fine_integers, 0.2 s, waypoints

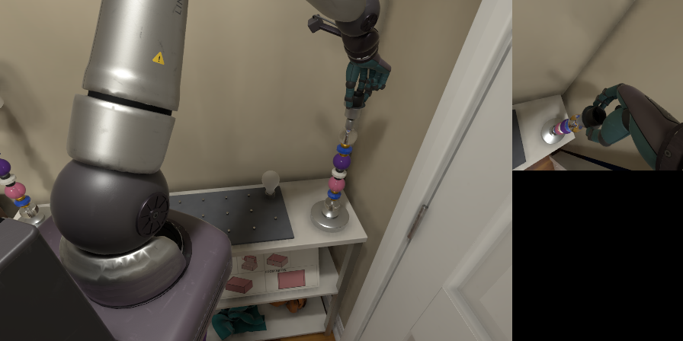R 601 -247 431, -2 1 -100, 90 -44 -2, 43, tips 15 18 124, 24 76 125, 6 76 126, -10 41 66, -22 39 59. Base. Camera -117 -219 765, 74 23 -64, 30 -95 0
60061,-24682,43132,-26490,-16594,225,4343,1499,1787,12432,2351,7627,12535,580,7631,12553,-978,4074,6556,-2156,3855,5936,0,0,0

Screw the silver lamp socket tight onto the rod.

60233,-24690,43660,-21261,-23076,-10,4331,1437,1733,12434,2348,7646,12535,578,7630,12549,-982,4056,6485,-2116,3860,5880,-8,4,1
